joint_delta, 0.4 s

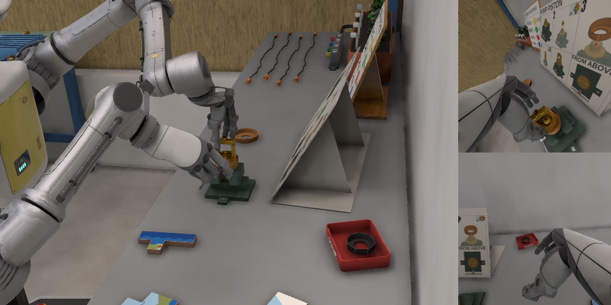R joints 57 70 -24 117 -116 83 -86, 607 -220 1017, 28 51 -81, 87 -50 -1, 48, tips 11 7 134, 16 95 136, 7 47 80, -11 43 71. L joints 121 29 -102 98 106 -98 155, 611 21 966, 0 0 -100, -30 -95 0, 50, tips 13 -17 135, 26 -83 135, 7 -83 135, -11 -44 71. Torso joints 564. Base. Camera 755 -1181 1557, -10 88 -46, 99 7 -7

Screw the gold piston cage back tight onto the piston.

R499500500500500499500501t500500500i500500500m500501499r500500500 L505493495492505505495498t500498499i500501500m500501500r500500499 B500500500
